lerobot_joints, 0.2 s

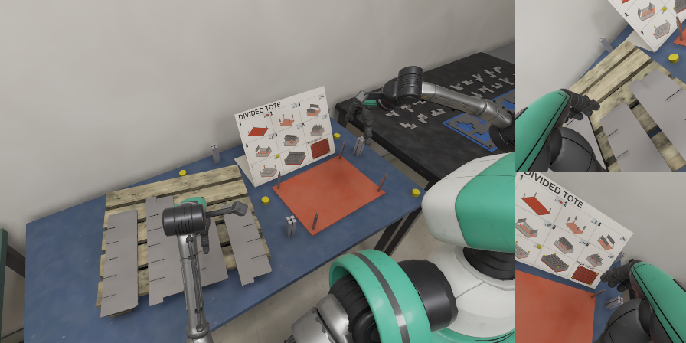R joints 120 25 -77 97 -105 97 -111, 515 -9 352, 0 0 -100, 100 0 0, 96, tips 15 -12 123, 21 106 124, 4 106 125, -13 107 122, -28 104 102. L joints -20 60 71 123 81 -97 4, 351 481 254, 0 0 -100, -100 0 0, 96, tips 15 12 123, 21 -106 124, 4 -106 125, -13 -107 122, -28 -104 102. Torso joints 200. Base. Camera -54 436 858, 67 -16 -72, -24 -97 -1
{"right_j1.pos": 120.0, "right_j2.pos": 25.3, "right_j3.pos": -77.0, "right_j4.pos": 97.3, "right_j5.pos": -104.8, "right_j6.pos": 97.2, "right_j7.pos": -110.6, "right_grip.pos": 100, "right_thumb_x.pos": 14.9, "right_thumb_y.pos": -12.0, "right_thumb_z.pos": 123.1, "right_index_x.pos": 21.1, "right_index_y.pos": 105.6, "right_index_z.pos": 124.2, "right_middle_x.pos": 3.9, "right_middle_y.pos": 106.3, "right_middle_z.pos": 125.3, "right_ring_x.pos": -12.6, "right_ring_y.pos": 106.7, "right_ring_z.pos": 121.6, "right_little_x.pos": -28.2, "right_little_y.pos": 104.3, "right_little_z.pos": 102.2, "left_j1.pos": -20.3, "left_j2.pos": 59.8, "left_j3.pos": 71.4, "left_j4.pos": 122.6, "left_j5.pos": 81.2, "left_j6.pos": -96.8, "left_j7.pos": 3.7, "left_grip.pos": 100, "left_thumb_x.pos": 15.0, "left_thumb_y.pos": 12.0, "left_thumb_z.pos": 123.1, "left_index_x.pos": 21.1, "left_index_y.pos": -105.7, "left_index_z.pos": 124.2, "left_middle_x.pos": 4.0, "left_middle_y.pos": -106.2, "left_middle_z.pos": 125.3, "left_ring_x.pos": -12.5, "left_ring_y.pos": -106.9, "left_ring_z.pos": 121.5, "left_little_x.pos": -28.1, "left_little_y.pos": -104.4, "left_little_z.pos": 102.2, "t1.pos": 200.2, "forward.pos": 0.0, "left.pos": 0.0, "turn_left.pos": 0.0}

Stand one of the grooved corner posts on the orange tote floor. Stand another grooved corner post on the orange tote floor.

{"right_j1.pos": 120.1, "right_j2.pos": 25.3, "right_j3.pos": -77.0, "right_j4.pos": 97.5, "right_j5.pos": -104.8, "right_j6.pos": 97.2, "right_j7.pos": -110.5, "right_grip.pos": 100, "right_thumb_x.pos": 14.9, "right_thumb_y.pos": -12.0, "right_thumb_z.pos": 123.1, "right_index_x.pos": 21.1, "right_index_y.pos": 105.6, "right_index_z.pos": 124.3, "right_middle_x.pos": 3.9, "right_middle_y.pos": 106.3, "right_middle_z.pos": 125.3, "right_ring_x.pos": -12.6, "right_ring_y.pos": 106.7, "right_ring_z.pos": 121.6, "right_little_x.pos": -28.2, "right_little_y.pos": 104.3, "right_little_z.pos": 102.2, "left_j1.pos": -20.3, "left_j2.pos": 59.7, "left_j3.pos": 71.4, "left_j4.pos": 122.6, "left_j5.pos": 81.2, "left_j6.pos": -96.8, "left_j7.pos": 3.6, "left_grip.pos": 100, "left_thumb_x.pos": 15.0, "left_thumb_y.pos": 12.0, "left_thumb_z.pos": 123.1, "left_index_x.pos": 21.1, "left_index_y.pos": -105.7, "left_index_z.pos": 124.2, "left_middle_x.pos": 4.0, "left_middle_y.pos": -106.2, "left_middle_z.pos": 125.3, "left_ring_x.pos": -12.5, "left_ring_y.pos": -106.9, "left_ring_z.pos": 121.5, "left_little_x.pos": -28.1, "left_little_y.pos": -104.4, "left_little_z.pos": 102.2, "t1.pos": 200.2, "forward.pos": 34.8, "left.pos": 5.7, "turn_left.pos": 0.3}
